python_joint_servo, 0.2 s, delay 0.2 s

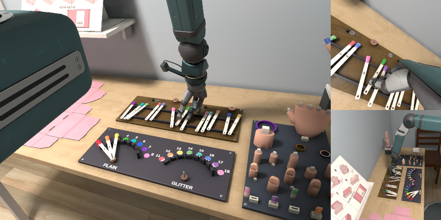R joints 13 76 87 9 3, 531 -89 827, -46 14 -87, 84 -24 -49, 0, tips 48 33 122, 21 46 120, 5 40 64. Torso joints 863. Base. Camera -45 -256 1273, 76 33 -56, 34 -93 -9
arm.servo_j([0.222, 1.327, 1.514, 0.161, 0.061])
arm.gripper.move(0.000)
arm.move_thumb(0.048, 0.033, 0.122)
arm.move_index(0.021, 0.046, 0.120)
arm.move_middle(0.005, 0.040, 0.064)
torso.move(0.863)
base.move(0.000, 0.000, 0.000)

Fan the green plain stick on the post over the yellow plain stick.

arm.servo_j([0.215, 1.322, 1.517, 0.175, 0.067])
